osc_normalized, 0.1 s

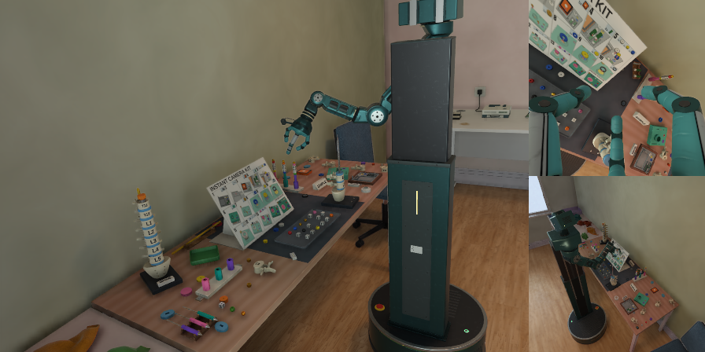R -143 561 336, 7 54 -84, 98 12 16, 68, tips 0 -52 152, 43 25 152, -22 13 152. Base. Camera -1679 -353 841, 77 55 -33, 54 -83 -12

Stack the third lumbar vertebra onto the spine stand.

[0.000, 0.000, 0.000, 0.000, 0.000, 0.000, 0.07, 0.000, 0.000, 0.000, 0.000, 0.000, 0.000, 0.000, 0.000, 0.000, -0.158, -0.001, 0.024]
